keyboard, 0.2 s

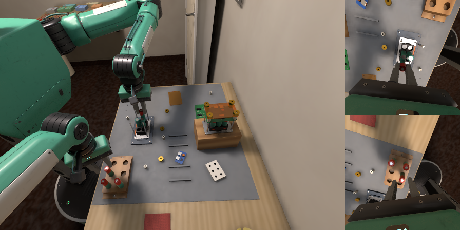R -259 495 224, 2 100 0, -89 2 -46, 31. L -162 487 458, 0 100 0, -100 0 -2, 17. Base. Camera 592, -5 75 66, 100 7 0

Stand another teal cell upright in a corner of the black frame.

L> f4 s1 x17
